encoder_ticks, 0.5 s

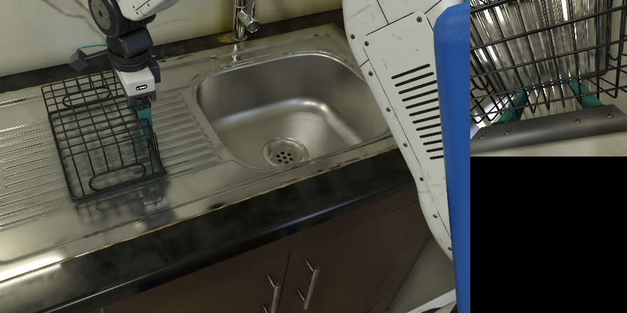R joints -20 37 91 0 52 -69, 851 198 879, 0 0 -100, 100 0 0, 84. Camera 187 334 1428, 63 -33 -70, -43 -90 4
1817,2473,3084,2045,2636,1260,84

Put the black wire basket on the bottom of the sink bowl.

1818,2438,3067,2050,2685,1257,74
